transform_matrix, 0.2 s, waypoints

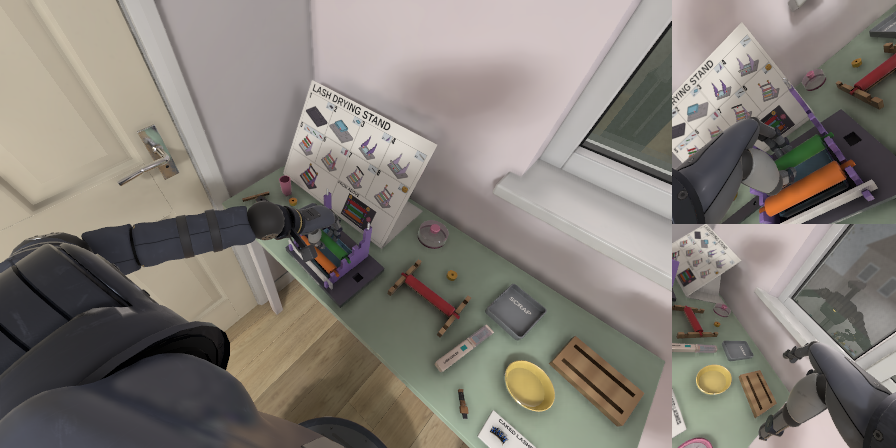R 378 -329 228, 32 12 -94, 88 32 34, 96, tips 15 -12 123, 24 105 125, 7 107 126, -10 40 65, -21 39 60. L 479 304 74, 16 -5 -99, -95 25 -17, 19, tips 15 -30 124, 24 -63 125, 6 -64 125, -10 -43 56, -22 -42 51. Base. Head 33 51. Camera 113 41 703, 52 34 -78, 54 -84 0
right matrix: -0.341 0.883 0.322 0.378 0.940 0.321 0.117 -0.329 0.000 0.343 -0.939 0.228; gripper: 0.096; thumb: 0.015 -0.012 0.123; index: 0.024 0.105 0.125; middle: 0.007 0.107 0.126; ring: -0.010 0.040 0.065; little: -0.021 0.039 0.060
left matrix: -0.257 -0.953 0.163 0.479 -0.966 0.252 -0.053 0.304 0.009 -0.171 -0.985 0.074; gripper: 0.019; thumb: 0.015 -0.030 0.124; index: 0.024 -0.063 0.125; middle: 0.006 -0.064 0.125; ring: -0.010 -0.043 0.056; little: -0.022 -0.042 0.051
base: 0.000 0.000 0.000
head: 0.575 0.898

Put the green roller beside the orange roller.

right index: 0.024 0.106 0.124; little: -0.021 0.039 0.059
left matrix: -0.257 -0.953 0.163 0.479 -0.966 0.251 -0.053 0.304 0.009 -0.171 -0.985 0.074; gripper: 0.021; thumb: 0.015 -0.029 0.124; index: 0.024 -0.065 0.125; middle: 0.006 -0.066 0.125; ring: -0.011 -0.042 0.056; little: -0.021 -0.042 0.051
head: 0.572 0.899
